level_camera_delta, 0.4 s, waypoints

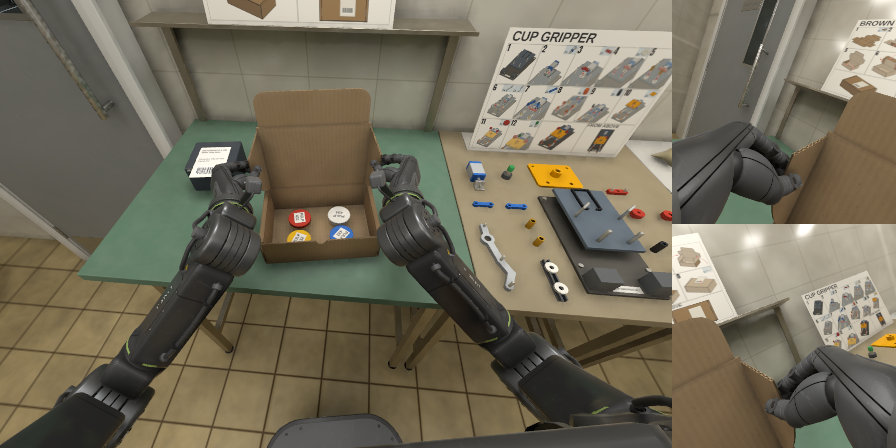R 83 341 430, -51 36 78, 78 -19 59, 2, tips 17 32 105, 17 47 107, 7 45 104, -10 36 100, -24 41 92. L -156 342 413, 39 36 84, 86 19 -48, 1, tips 17 -33 104, 18 -49 107, 6 -45 105, -10 -38 100, -23 -41 92. Base. Camera 1358, 0 77 63, 100 0 0

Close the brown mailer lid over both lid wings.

R526499495497482497515t496493499i500509499m498509501r500521501l500513500 L475499491496518503517t497508500i499491498m499491500r499486502l500488500 B500500500
